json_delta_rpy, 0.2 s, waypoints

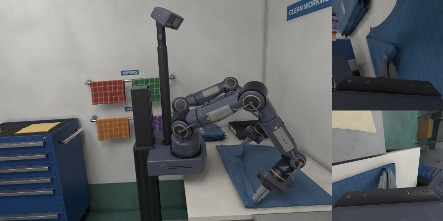R 335 -374 835, -64 0 -77, -77 0 64, 3. L 445 134 866, -55 31 -77, 69 -34 -64, 4. Base. Camera 11 -1197 1420, -3 97 -22, 100 2 -7

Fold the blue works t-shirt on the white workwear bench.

{"right": {"position": {"x": 1.8, "y": 0.1, "z": -4.3}, "rotation": {"roll": 0.3, "pitch": 3.1, "yaw": 0.0}}, "left": {"position": {"x": 7.6, "y": -0.6, "z": -21.7}, "rotation": {"roll": 0.8, "pitch": 3.5, "yaw": -2.6}, "grip": 0.02}, "base": {"forward": 0.2, "left": 0.0, "turn_left": 0.0}}
